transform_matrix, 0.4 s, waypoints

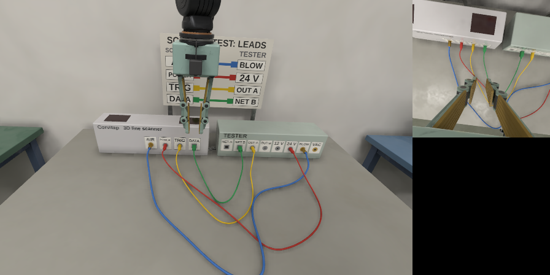R 418 -662 219, 0 -1 -100, -100 0 0, 30. Camera 411 -67 507, -5 -87 -49, -100 3 5
matrix: 0.000 -1.000 0.000 0.418 -1.000 0.000 -0.012 -0.662 0.012 0.000 -1.000 0.219; gripper: 0.030

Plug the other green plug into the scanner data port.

matrix: 0.000 -1.000 -0.003 0.418 -1.000 0.000 0.002 -0.662 -0.002 0.003 -1.000 0.218
